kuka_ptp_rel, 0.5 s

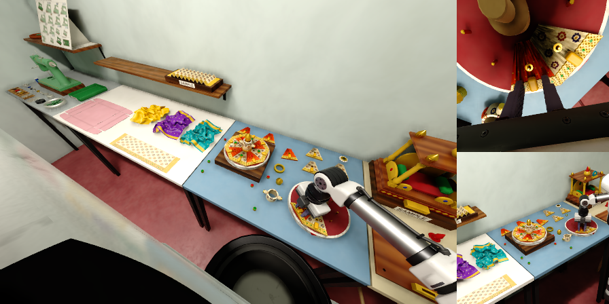R joints 82 92 -103 130 84 -79 -85, 581 -110 846, -1 1 -100, -72 -69 0, 29. Torso joints 658. Base. Camera 240 37 1448, 59 31 -74, 47 -88 0

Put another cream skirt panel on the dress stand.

PTP_REL {A1 -2.49, A2 1.92, A3 5.42, A4 -3.84, A5 5.65, A6 -2.88, A7 -6.70}
